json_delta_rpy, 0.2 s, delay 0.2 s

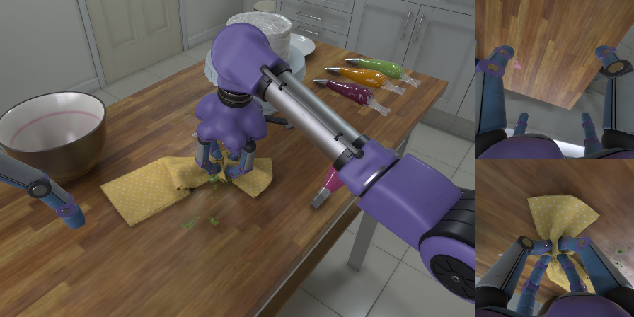R 758 -430 924, 20 -5 -98, 21 98 -1, 14, tips 0 -16 178, 17 -1 178, 0 17 178, -19 0 178. L 737 5 1109, 0 0 -100, -40 -92 0, 195, tips 0 110 179, 110 0 179, 0 -110 179, -110 0 179. Camera 373 8 1434, 47 -59 -65, -78 -62 0

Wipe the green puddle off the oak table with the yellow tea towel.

{"right": {"position": {"x": -7.0, "y": 15.8, "z": 0.6}, "rotation": {"roll": 0.6, "pitch": 1.7, "yaw": 0.0}, "grip": 0.00}, "left": {"position": {"x": -0.2, "y": 0.0, "z": 0.0}}}
